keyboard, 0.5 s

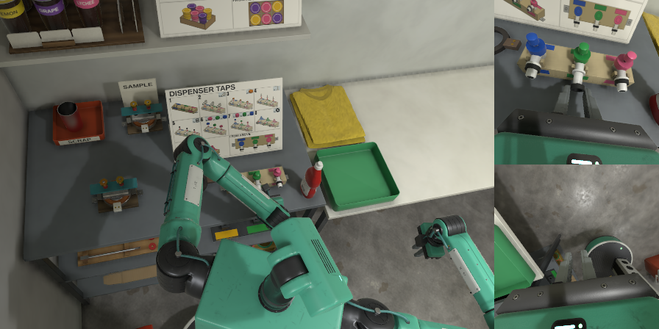R 726 1285 473, -1 100 0, 2 0 -100, 17. L 195 1407 728, -17 65 74, 97 0 22, 24. Base. Camera 1453, 8 85 52, 100 -10 0

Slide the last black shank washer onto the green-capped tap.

L> a3 r1 w11 x10
